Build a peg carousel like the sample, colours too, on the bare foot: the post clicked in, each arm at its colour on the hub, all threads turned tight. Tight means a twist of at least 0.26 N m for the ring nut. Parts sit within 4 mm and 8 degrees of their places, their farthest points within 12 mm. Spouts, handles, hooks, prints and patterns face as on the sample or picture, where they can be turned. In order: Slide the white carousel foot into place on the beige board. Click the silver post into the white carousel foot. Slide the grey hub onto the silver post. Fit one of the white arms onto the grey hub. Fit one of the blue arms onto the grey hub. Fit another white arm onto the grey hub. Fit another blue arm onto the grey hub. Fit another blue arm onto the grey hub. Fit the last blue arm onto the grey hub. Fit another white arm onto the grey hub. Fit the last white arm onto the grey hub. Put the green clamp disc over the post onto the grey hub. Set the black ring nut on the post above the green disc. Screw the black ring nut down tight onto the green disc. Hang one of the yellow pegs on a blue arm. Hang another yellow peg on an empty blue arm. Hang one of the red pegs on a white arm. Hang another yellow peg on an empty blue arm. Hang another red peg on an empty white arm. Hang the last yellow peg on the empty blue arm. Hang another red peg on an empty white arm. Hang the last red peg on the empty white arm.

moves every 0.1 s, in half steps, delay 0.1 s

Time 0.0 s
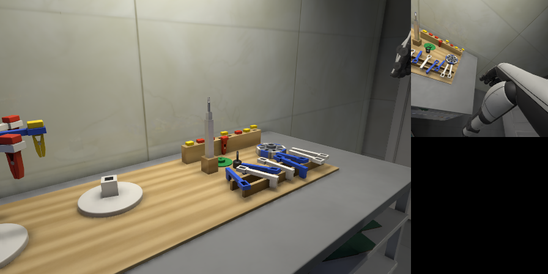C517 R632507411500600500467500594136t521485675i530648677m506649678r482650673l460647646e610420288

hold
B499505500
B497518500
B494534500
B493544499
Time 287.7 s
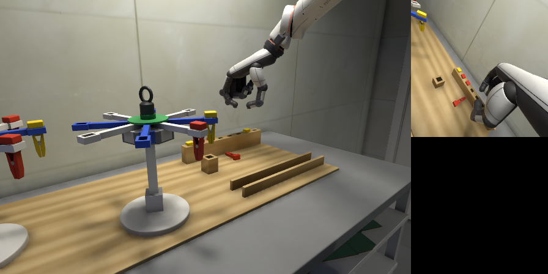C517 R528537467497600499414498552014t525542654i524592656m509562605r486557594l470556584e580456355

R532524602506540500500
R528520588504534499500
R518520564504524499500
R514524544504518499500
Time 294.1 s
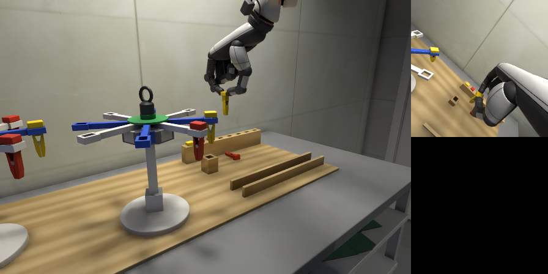C517 R508519426497600504426496567003t524550654i525583656m509564589r486560580l469559573e579426313

R453458387498486501500
R451460385498482501500
R451462385498476499500t502507497m500500499r500501499
R451466385496472499500
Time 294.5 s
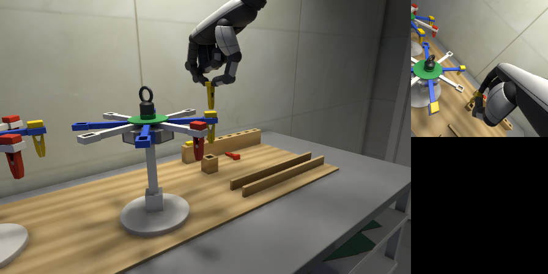C517 R496510398497600504418495557003t524550654i525583656m509564589r486560580l469559573e584422298

R451472385496464501500
R450476382496456501500
R449480384496450501500
R449486384496446501500
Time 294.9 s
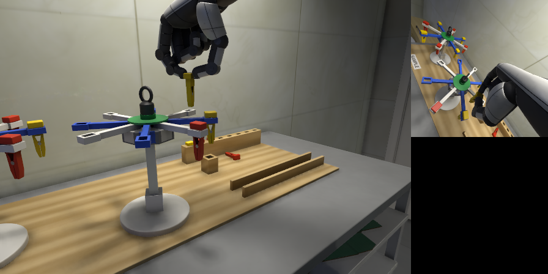C517 R486506376497600503406496534003t525550654i526583656m509564589r486561580l469559572e587421291

R452488389496446501500
R455488399496448501500
R464490418495458503500
R473494437495468503500
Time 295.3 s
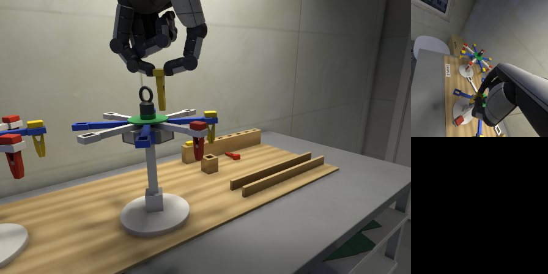C517 R476504353497600501400497496003t525550654i526583656m509564589r486561580l469559572e586421291

R483502459496478501500
R491512481496488501500
R497520495498496501500
R501524498
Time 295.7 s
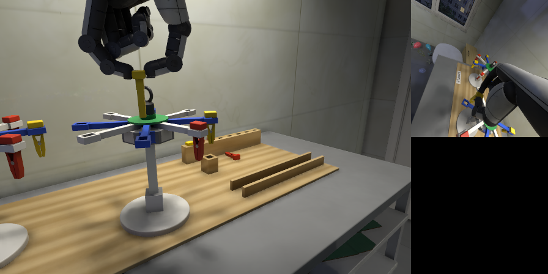C517 R473505345497600500402497482003t525550654i526583656m509564589r486561580l469559572e584421292

R501516498
R502506501
hold
hold
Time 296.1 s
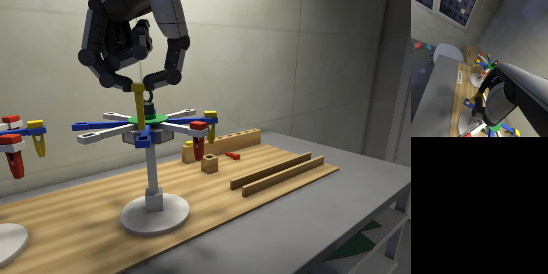C517 R473509345497600499402496482003t525550654i526583656m509564589r486561580l469559572e584421293

hold
hold
hold
R504498501
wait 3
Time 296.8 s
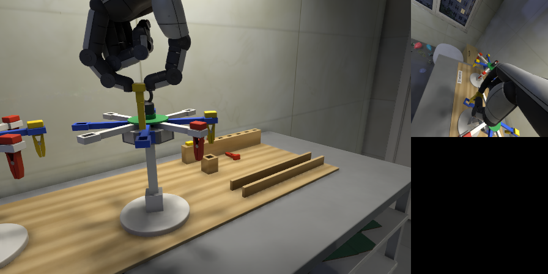C517 R473508345496600499402496482003t525550654i526583656m509564589r486561580l469559572e584421293

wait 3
R501508498500502500500
R501520496502506501500
R501530496
R502534499
R502538499500502500500
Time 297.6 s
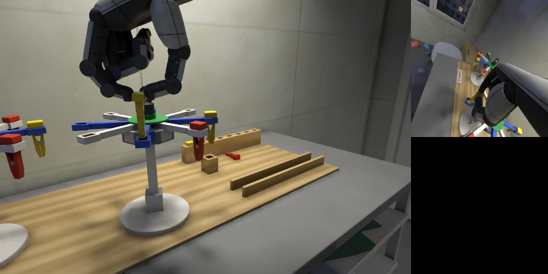C517 R473513345496600500401496485003t525550654i526583656m509564589r486561580l469559572e583421293

R502540499
R502542499
R504542499
R506528500
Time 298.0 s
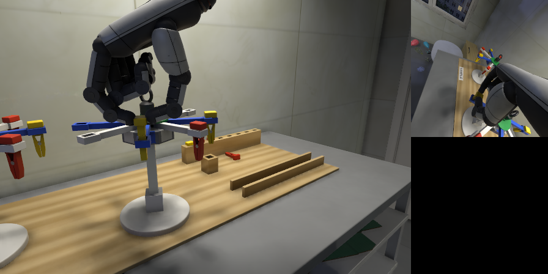C517 R472523344497600500401497486003t525550654i526583656m509564589r486561580l469559572e581422295

R508514500
R506504500
hold
hold
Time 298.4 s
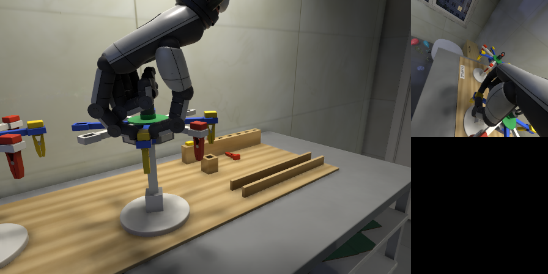C517 R473526344496600500401496486003t525550654i526583656m509564589r486561580l469559572e581422295

Rt500503499i501496498
R504500501t500500501i500499500
Rt500499500i500501500
Rt500498500i500502500
Rt500498499i499502500
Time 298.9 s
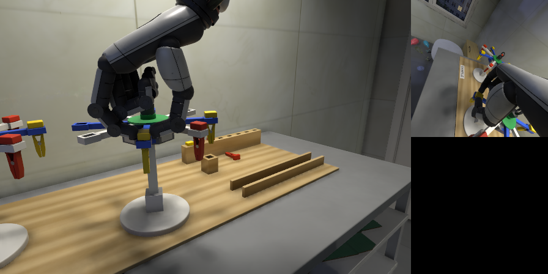C517 R473526345496600500401496486006t525548654i525585656m509564589r486561580l469559572e581422295

Rt500497500i499503500
Rt500495500i499506500m500498506r500500504l501498503
Ri499507501m500497510r500498505l501496505
Rt500497501i500504501m500499512r500497510l501497507
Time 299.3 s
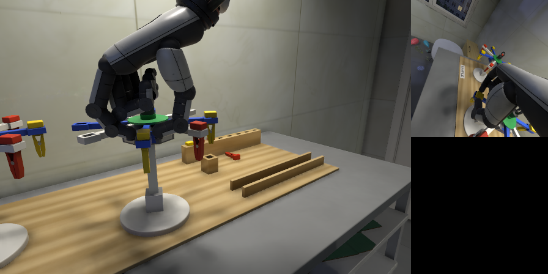C517 R473526345497600500401497486012t525543654i525591656m509562594r486560583l469557575e581422295

Ri500500501m500500509l500499504
R502486499i500499500m500501506r500500505l501500503
R502462501r500500503l501500502
R508440509m500500502r500500503l501500502
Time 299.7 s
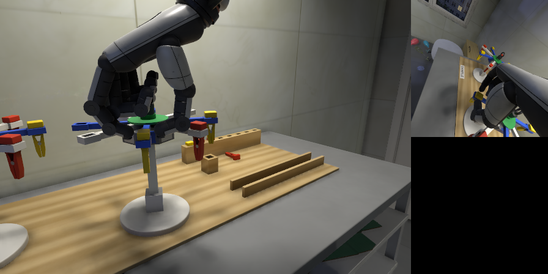C517 R473523345496600500401496486014t524542655i525592657m509562604r486558591l470556581e582421294

R516426522500502500500l500500503
R529432542500506500500r500499502
R543448565500510500500l500500502
R556468586498514499500
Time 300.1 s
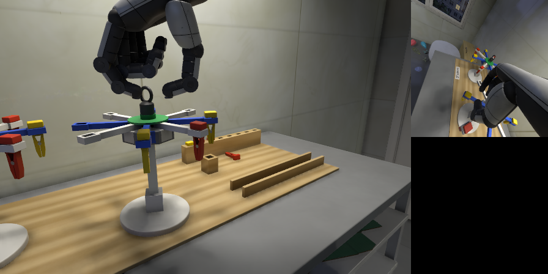C517 R479509353496600501401496490014t524542655i524592657m509562605r486557594l469555584e586421292

R563478603499516498500l501500501
R561490610501518498500
R553504614501522498500
R542520617501528498500
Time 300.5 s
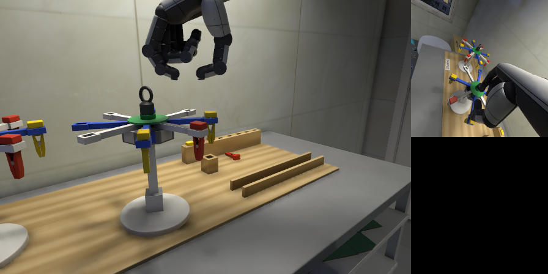C517 R491507377496600500400496504014t524542655i524592657m509562605r486557594l470555584e584422298

R527536617501532498500
R519546618502534499500
R512550619504536499500
R510550614504536501500
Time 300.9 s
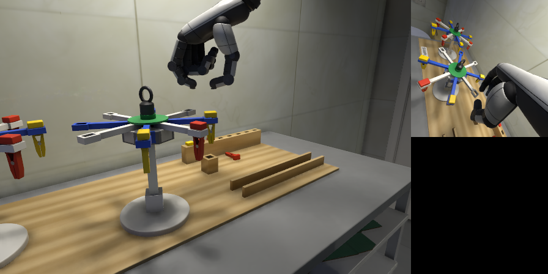C517 R496516403497600500404497529014t524542655i524592657m509562605r486557594l470555584e579425311

R510550614504536501500
R510552618504536501500
R511552616504536499500
R509552616504536499500
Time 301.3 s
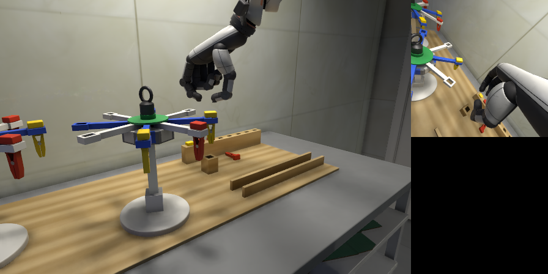C517 R498527428497600500415498553014t524542655i524592657m509562605r486557594l470555584e573433326

R509550616504538501500
R509550616506536502500
R507548609506534500500
R506544592506530500500
